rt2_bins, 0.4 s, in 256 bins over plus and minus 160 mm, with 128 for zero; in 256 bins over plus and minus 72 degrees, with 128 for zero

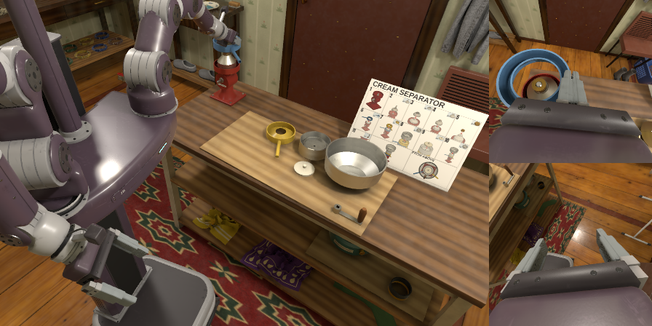R 267 -252 309, 64 24 -73, 35 -94 0, 94. L 34 857 309, 24 78 -58, 96 -29 1, 2. Base. Camera 591 -501 933, -26 69 -68, 93 36 1

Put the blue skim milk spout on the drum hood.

0 128 128 128 128 128 128 0 124 130 89 129 133 128 255 128 128 128
